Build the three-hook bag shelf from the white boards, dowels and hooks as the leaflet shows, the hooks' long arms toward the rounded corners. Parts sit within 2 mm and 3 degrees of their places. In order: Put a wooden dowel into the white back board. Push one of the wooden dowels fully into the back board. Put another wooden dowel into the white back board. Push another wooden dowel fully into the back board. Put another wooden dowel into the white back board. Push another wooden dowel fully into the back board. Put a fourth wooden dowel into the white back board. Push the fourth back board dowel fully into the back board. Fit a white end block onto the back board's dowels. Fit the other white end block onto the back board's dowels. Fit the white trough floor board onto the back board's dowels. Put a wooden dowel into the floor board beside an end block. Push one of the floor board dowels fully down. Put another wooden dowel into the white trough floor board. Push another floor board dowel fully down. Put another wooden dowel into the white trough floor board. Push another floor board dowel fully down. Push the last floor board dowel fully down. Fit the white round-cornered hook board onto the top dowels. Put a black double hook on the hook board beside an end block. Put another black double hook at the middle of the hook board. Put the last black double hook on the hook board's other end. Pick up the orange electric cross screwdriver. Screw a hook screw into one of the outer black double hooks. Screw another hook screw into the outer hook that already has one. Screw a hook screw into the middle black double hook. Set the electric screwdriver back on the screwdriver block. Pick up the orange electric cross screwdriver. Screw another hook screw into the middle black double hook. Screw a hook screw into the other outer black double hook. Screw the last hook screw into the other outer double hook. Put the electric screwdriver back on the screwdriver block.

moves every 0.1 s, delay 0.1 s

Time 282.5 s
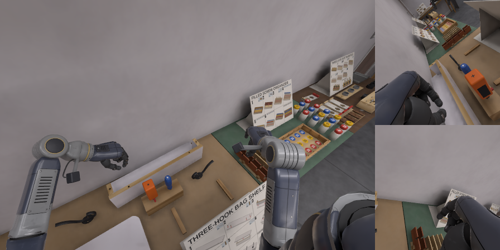C546 R564626340502597526510474596042t515508625i515586626m506544574r490540566l479539559e557638247 L439640324509599506415511448001t515466623i516442624m506456573r490459566l478461559e412625242

R510492492500503499500
hold
R501499499500500500500
hold
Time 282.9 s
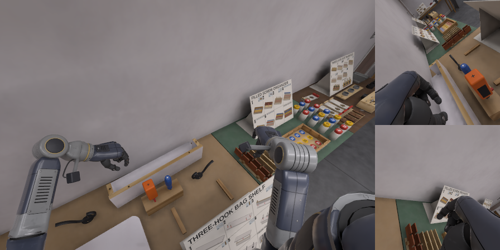C546 R568623338504596526514474595042t515508625i515586626m506544574r490540566l479539559e557638247 L439640324509599506415511448007t515469625i515438625m506456574r490460566l478461560e412625242

R501500498
hold
B500499500
B498492500
